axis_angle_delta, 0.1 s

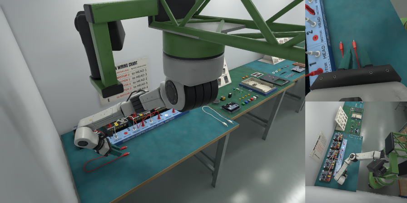R 730 125 58, -8 -63 -77, -99 13 0, 26. Base. Camera 22 300 812, 73 -43 -53, -54 -84 -5

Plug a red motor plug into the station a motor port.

position: 1.9 -1.6 -0.5; rotation: -0.01 0.07 1.00 0.5
base: 0.0 0.0 0.0
